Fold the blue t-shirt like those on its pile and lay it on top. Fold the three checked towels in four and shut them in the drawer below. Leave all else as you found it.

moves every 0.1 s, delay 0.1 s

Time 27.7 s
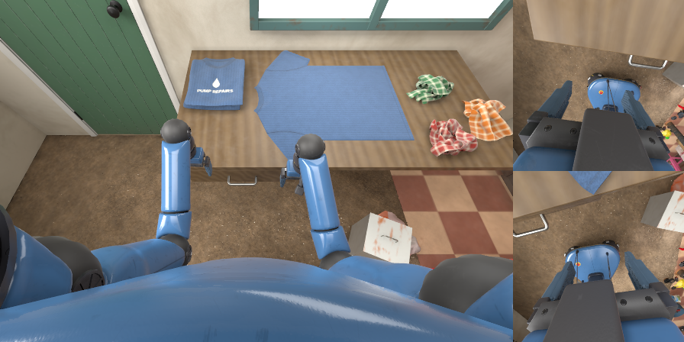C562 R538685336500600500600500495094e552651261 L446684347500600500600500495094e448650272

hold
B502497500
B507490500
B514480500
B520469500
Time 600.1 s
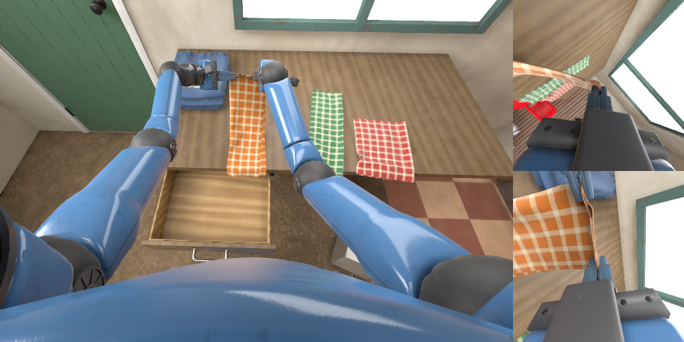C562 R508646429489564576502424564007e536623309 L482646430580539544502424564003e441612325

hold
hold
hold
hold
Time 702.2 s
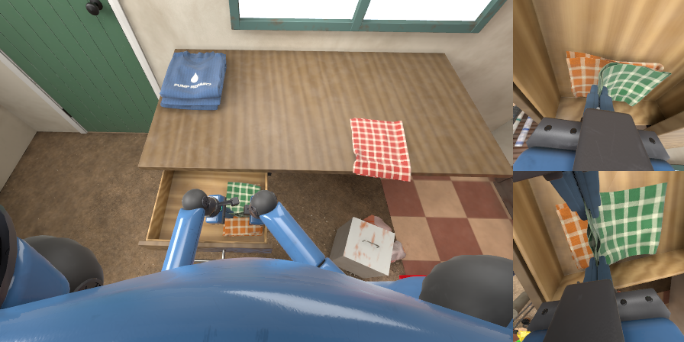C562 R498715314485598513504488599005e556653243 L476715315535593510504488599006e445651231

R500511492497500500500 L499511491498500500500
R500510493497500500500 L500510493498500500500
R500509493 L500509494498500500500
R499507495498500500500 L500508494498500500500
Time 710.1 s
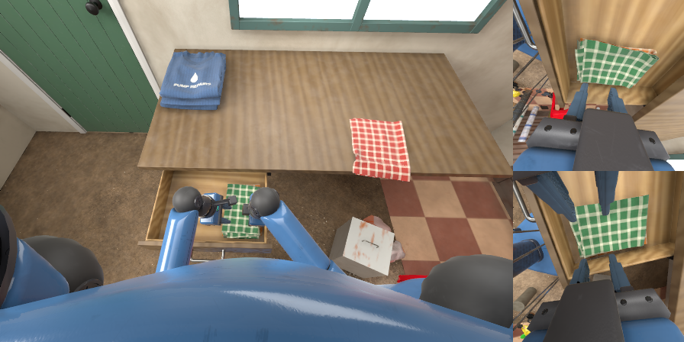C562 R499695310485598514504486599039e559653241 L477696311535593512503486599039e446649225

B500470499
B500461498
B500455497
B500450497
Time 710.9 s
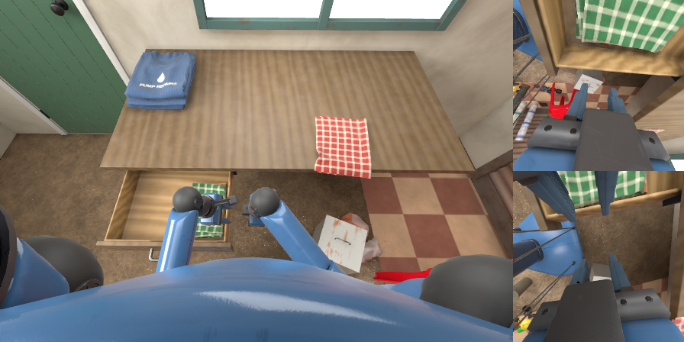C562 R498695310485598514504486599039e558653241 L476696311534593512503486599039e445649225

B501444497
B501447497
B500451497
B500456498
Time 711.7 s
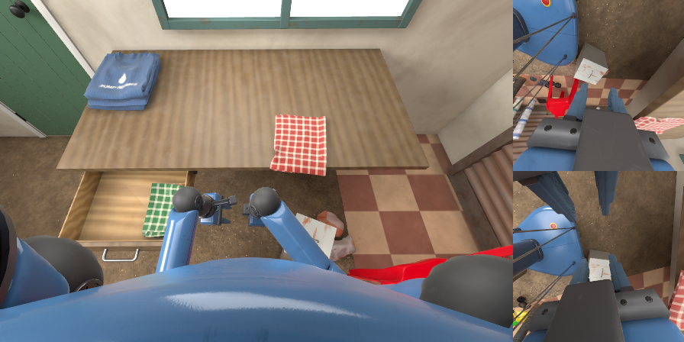C562 R497695310484598514504486599039e556653241 L475696311534593512504486599039e443649225

hold
hold
hold
hold
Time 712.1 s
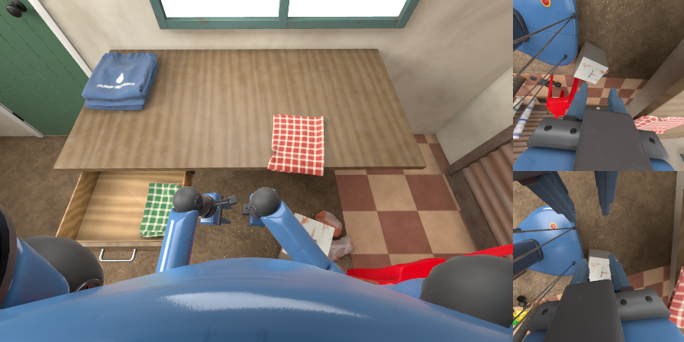C562 R498695310485598514504486599039e558653241 L476696311534593512503486599039e445649225

hold
R505499501501500500500 L502499501501503501500 B500500500
R507499502502501500500 L501498501502505502500
R507499502502501499500 L500498501503506502500
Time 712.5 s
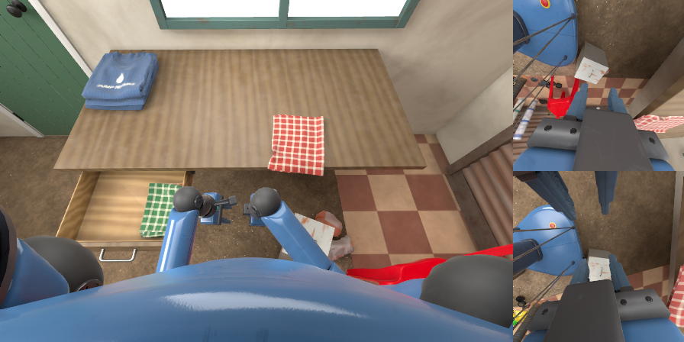C562 R499695310485598516504485599039e558653240 L476696311533594512507485599039e444650226

R508499501502501499500 L501498502503507502500
R509499501503502499500 L502498502503508503500
R510499502503502499503 L502497502503508503500
R510499503503501499500 L502497502504508503500
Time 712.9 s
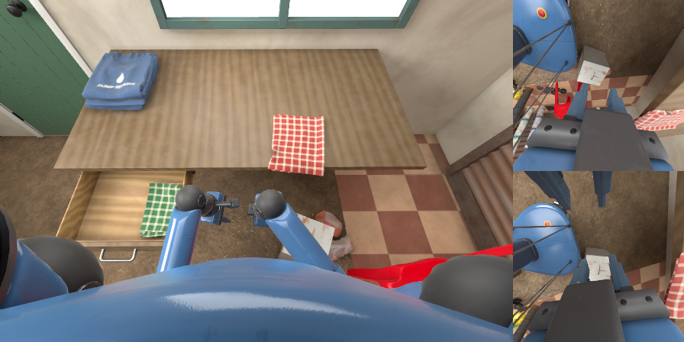C562 R503695311487597520506481598039e560652238 L477695312531594512519481596039e444650227

R510499503503501499500 L502497503504509502500
R510499502503502499500 L502498502504509503500
R510499503503502499500 L502498502504509503500
R511499503503501499500 L502497502504510503500
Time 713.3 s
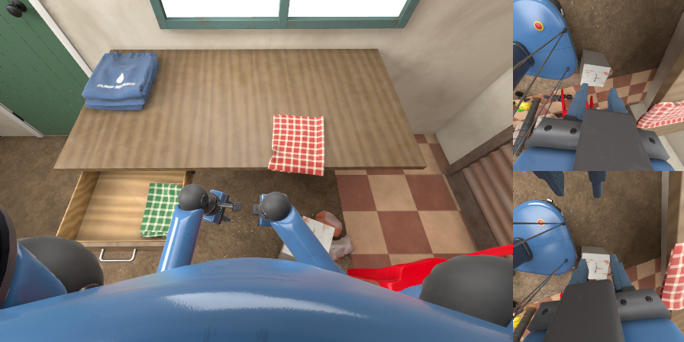C562 R508694312488596524508476597042e562652235 L478694313529595514533476591039e443650227

R512499503503501499500 L503497503504510503503
R511499503504502499500 L503497503504510504500
R511499504504502499500 L503498503505511504500
R512499504504502499500 L503498503505511503500
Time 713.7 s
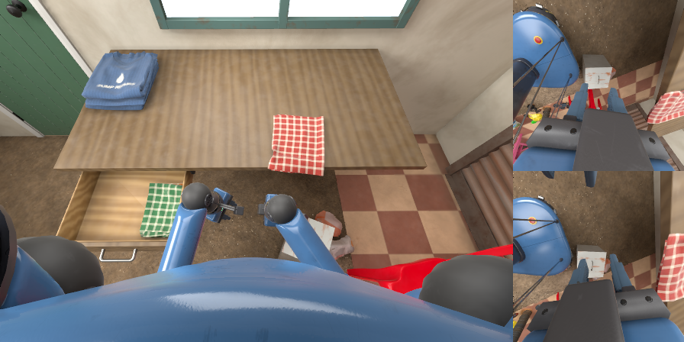C562 R513694314490595530510471595042e564652232 L479693314526595516549472583039e442650229

R512499504504502499500 L503497503505511503500
R512499504504502498500 L504497503505511504500
R512500504504502498503 L505497504505512504500
R512499504504502499500 L504497504505512504500
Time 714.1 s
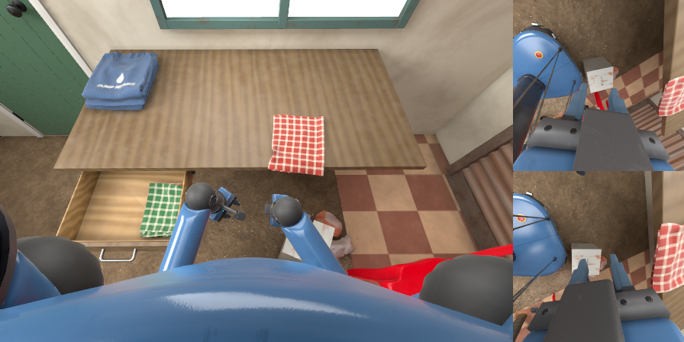C562 R518694315493593536512465593042e566651229 L481692316524595519564470571042e441650230

R512499504504502499500 L504498504505513504500
R512499504505502498500 L505498504505513504500
R512500505505502498500 L505498504506513505500
R512499505505502499500 L505498504506513506500
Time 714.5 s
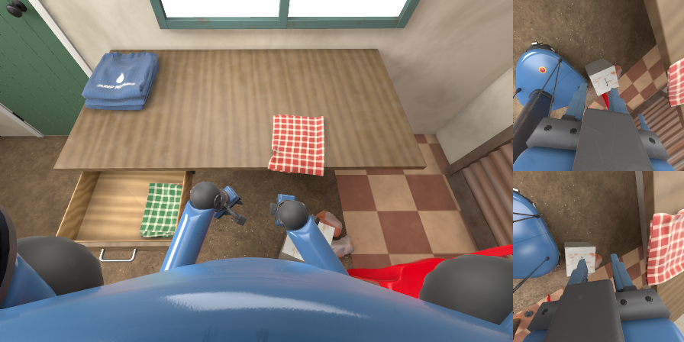C562 R524693317497591542514459590045e567650225 L483691317522595523578469554042e441651232

R512499505504503499500 L505498504506514506500
R511499505505503498500 L506498504506514507500
R511500506505502498500 L506498504506514507500
R511500506505502498500 L507498505507514507500
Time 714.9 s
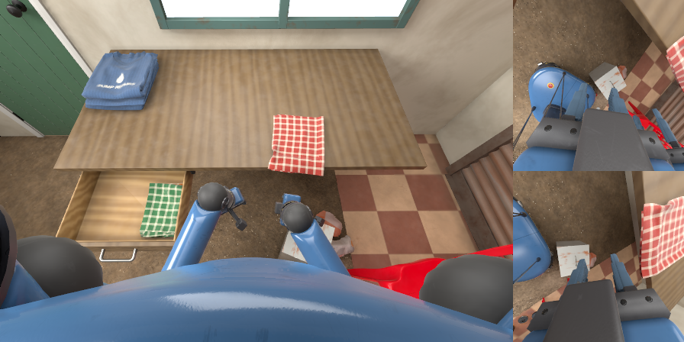C562 R529693320500587548516452586045e568649222 L485690319517595527591474533042e440651233

R511500506506503498503 L507498505507515507503
R511500506507503497500 L508498505506515507500
R512500506506502497500 L508498505507515507500
R512501507506503498500 L508498505507515508500
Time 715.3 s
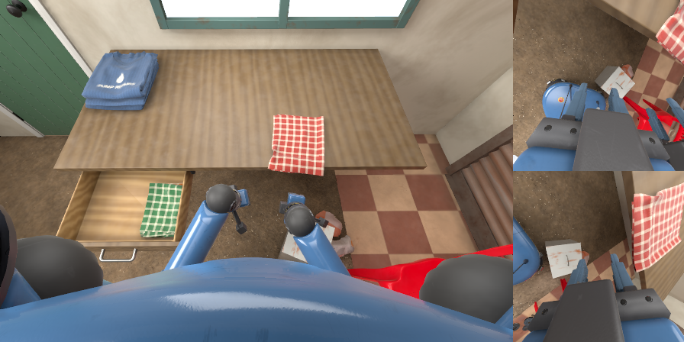C562 R534693323506583556517444581048e569648220 L489689322514593534598482509045e439651235

R512502507507503498500 L508498505507515508500
R512502507507503497500 L509498505507515507500
R512501507506503497500 L509498505507515507500
R511501507506503497500 L509499505507516508500
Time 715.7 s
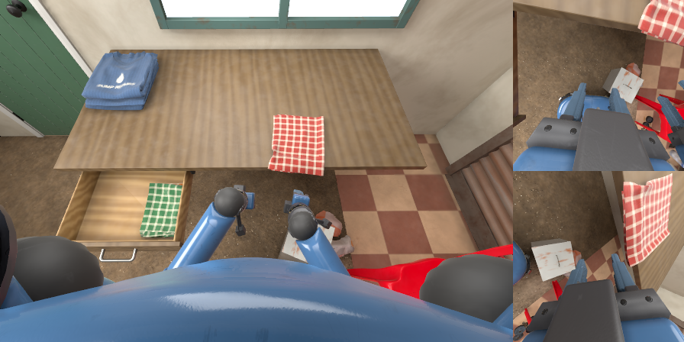C562 R539694326511576563519436574048e569648218 L492689324512591541599494484045e439652237

R510502507506502498500 L508499505506515507500
R506502504504501499500 L505499503504509504500
R502500501 L502499501
hold
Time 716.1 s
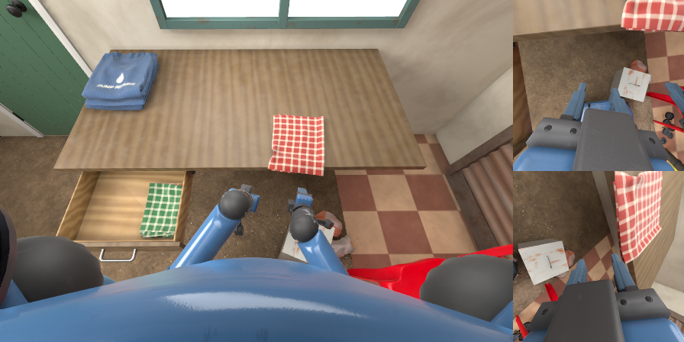C562 R542695328514572568519431570048e569647217 L495688325512589545595503470045e439652238

hold
R504501503503502499503 L504500503503505504500
R508502507505503498500 L507499505506511508500
R510503508506503497500 L509499505507513509500
R510502507506503497500 L508500505508513509500
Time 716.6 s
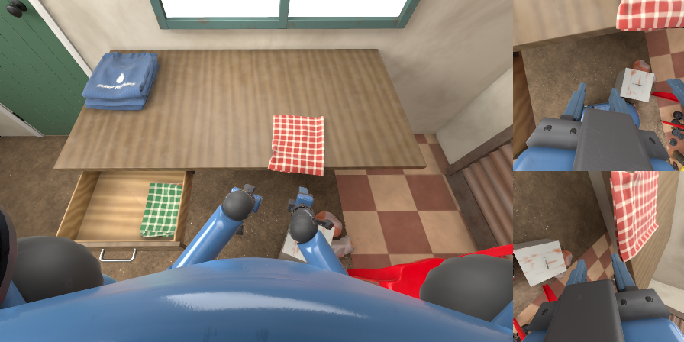C562 R544695330518569571519427566050e569648217 L497688327510587549591512461045e439652239

R509502506506502497500 L508501505508512510500
R507501506507502497500 L508501505508512510500
R507502506507503498500 L509501506508512509500
R506502506506503498500 L509501506508512509500
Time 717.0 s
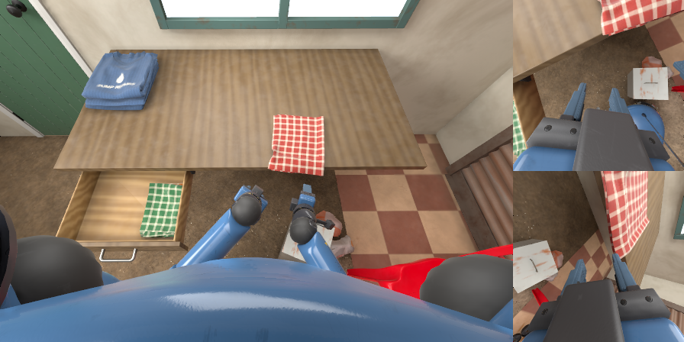C562 R548696332523560576518420558051e569648217 L501689329507582557579530447045e439652241

R506501506506503497503 L509501505508511510500
R505501506506502497500 L509501505508511509500
R504501506506501498500 L508502505507512509500
R503501505505501499500 L508502505507512509500
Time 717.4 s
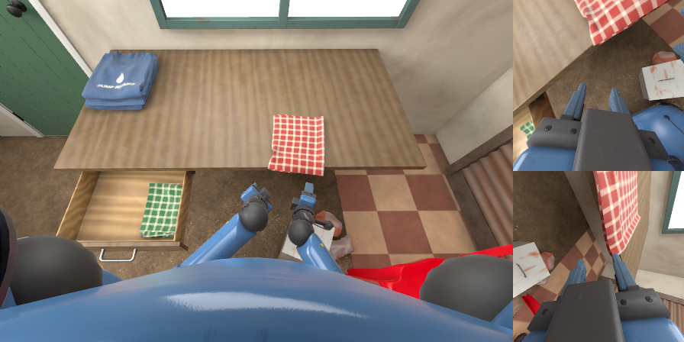C562 R550697335528552580517415550051e568648218 L505689331507575566564547439045e439652242

R503501504505501498500 L508502505508511509500
R503501505505501498500 L508502505508511509500
R503501505505501498500 L507502506507511508500
R503500504505501498500 L507502506507510508500
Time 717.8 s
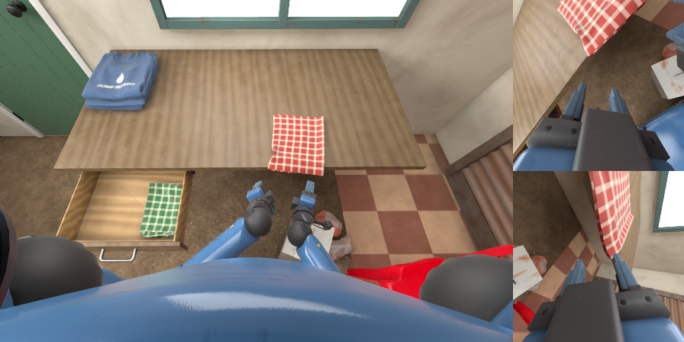C562 R552698337531545584516411542054e568649220 L508690334509568572545562436045e439652243

R503501504504500498500 L506501505508508508500
R503501504504500499500 L506501505508507507500
R502501504505501499500 L506501506508505505500
R501501504505500498500 L505502506509503505500
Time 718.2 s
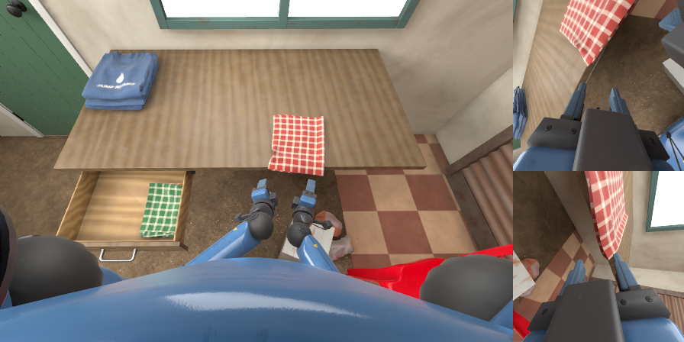C562 R553698339532539586514408536054e567649221 L511691336511561579530574439045e440652243

R502500504504500498500 L505502506509503505500
R503501503504501499500 L505502506509503504500
R502501503504501499500 L505501506508503504500
R502501503504500498500 L504501506508503505500
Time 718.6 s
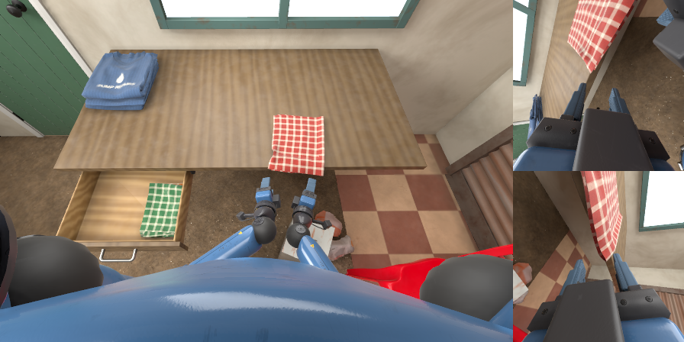C562 R554699341534532589512405530054e566650222 L513692339511550586522583449045e441652245

R502500503504500498500 L504502506508503505500
R501500502504501499500 L504503505508503504500
R501500503504501499500 L504502505507503504500
R501500503503500498503 L504502506507502504500
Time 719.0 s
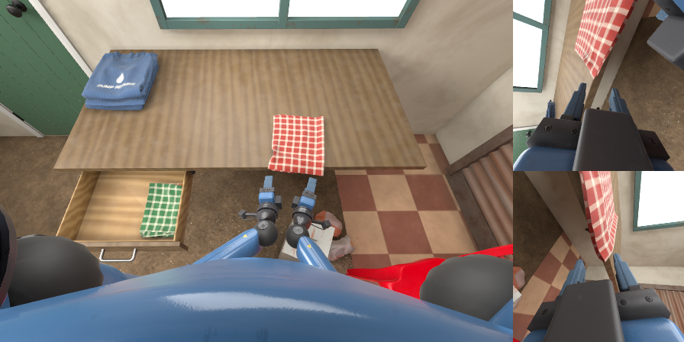C562 R554699342535526590510403524054e565650224 L515693341512540591513590459045e443653246

R501501502503500498500 L503502506507502503500
R501501502503501499500 L503502505507503503500
R501500502503501499500 L503502504506502504500
R501500502503500499500 L503502504506502504500
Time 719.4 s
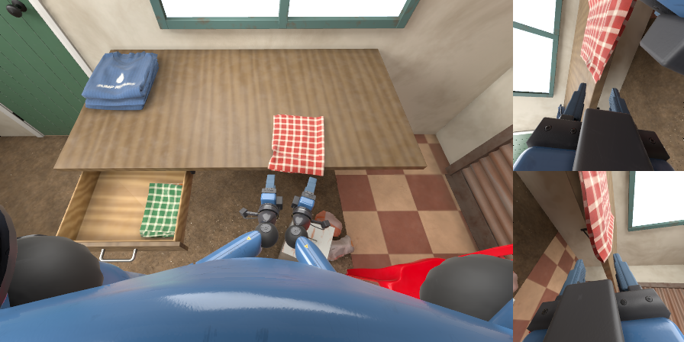C562 R555699343536521591508402519057e564651226 L516694344513531594507594468045e445653247

R501500502503500499500 L503502505506502503500
R500500502503500499500 L502502505505502503500
R500500501503500499500 L502502504505502503500
R500501501502501499500 L502502503505502503500
